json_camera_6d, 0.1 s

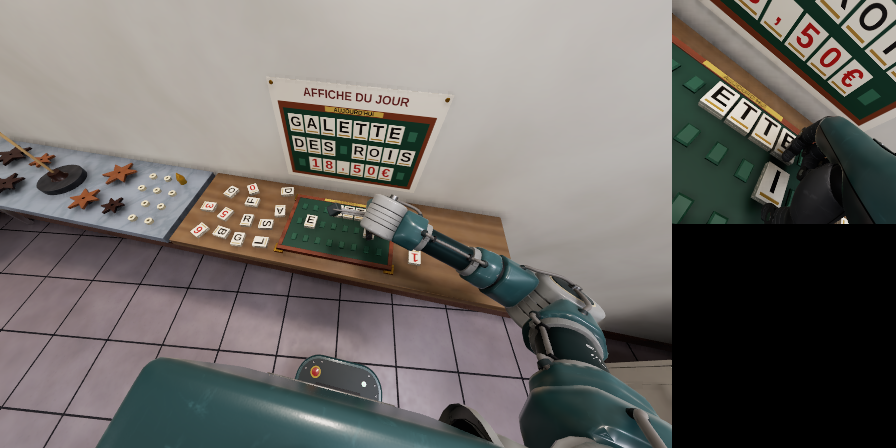R 98 10 651, 0 57 83, 21 -81 55, 32, tips 15 15 124, 15 80 125, 6 44 71, -10 41 63, -22 40 57. Base. Camera 1465, 0 -57 -82
{"arm": {"position": [0.098, 0.010, 0.651], "rotation": [-0.978, -0.172, 0.118, 0.209, -0.807, 0.553], "gripper": 0.032, "thumb": [0.015, 0.015, 0.124], "index": [0.015, 0.080, 0.125], "middle": [0.006, 0.044, 0.071], "ring": [-0.010, 0.041, 0.063], "little": [-0.022, 0.040, 0.057]}, "base": [0.000, 0.000, 0.000]}

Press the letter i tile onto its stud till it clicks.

{"arm": {"position": [0.102, -0.006, 0.653], "rotation": [-0.978, -0.171, 0.120, 0.208, -0.847, 0.490], "gripper": 0.033, "thumb": [0.015, 0.015, 0.124], "index": [0.015, 0.081, 0.125], "middle": [0.006, 0.044, 0.074], "ring": [-0.010, 0.041, 0.065], "little": [-0.021, 0.039, 0.058]}, "base": [0.000, 0.000, 0.000]}
